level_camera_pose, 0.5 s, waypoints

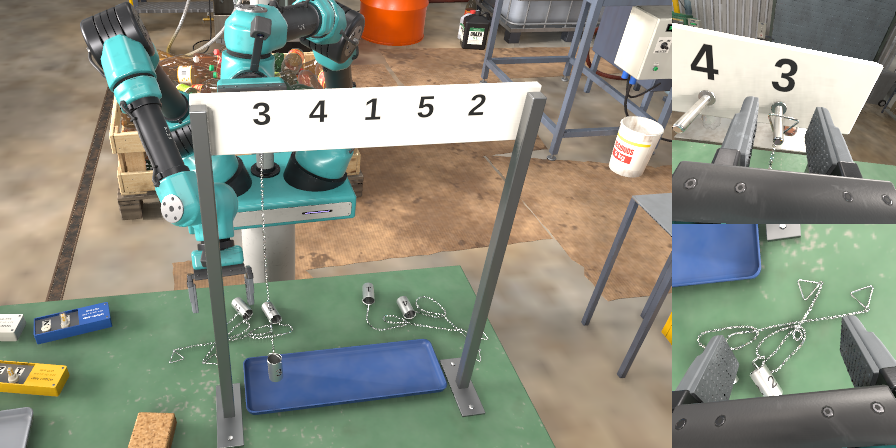R -183 823 843, 15 82 -55, -97 0 -26, 94. L -90 368 722, 18 -14 -97, -98 0 -19, 45. Camera 910, 3 60 80, 100 -4 0
R454706461515582445403500474094 L478592430518486403402500481045

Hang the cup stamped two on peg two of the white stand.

R450714449519586452407500463060 L478594446519485403402501481060
